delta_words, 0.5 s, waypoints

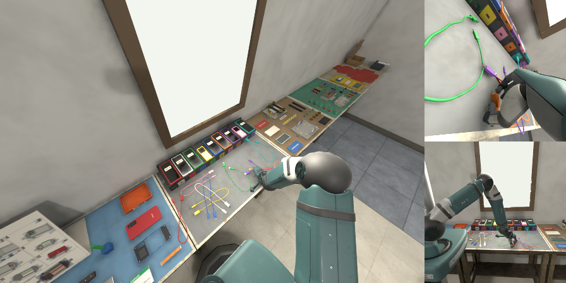R 286 827 397, 25 97 6, -17 -1 99, 15, tips 18 26 107, 17 68 108, 6 44 73. Base. Head 52 50. Camera 825, 0 77 64, 100 0 0

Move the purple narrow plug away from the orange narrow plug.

R right 2 up 24 away 2 cw 1 close 1t500500500i500499500m500500501 B500500500
